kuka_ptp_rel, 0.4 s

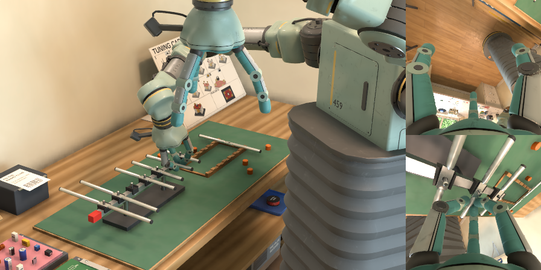R joints 73 66 -95 110 -139 118 -28, 338 -424 104, -33 -22 -92, -77 -51 40, 7, tips 0 -17 148, 8 5 146, -7 5 147. L joints 132 29 -108 67 -109 136 -103, 525 227 535, 0 0 -100, 0 -100 0, 142, tips 0 82 147, 71 -41 147, -71 -41 147. Torso joints 488. Base. Camera 911 1122 906, -35 -85 -40, -92 38 1

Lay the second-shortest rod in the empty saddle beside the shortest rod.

R: PTP_REL {A1 -0.04, A2 -0.11, A3 -0.01, A4 -0.18, A5 0.02, A6 -0.08, A7 -0.02}
R: GRIP(0.0)
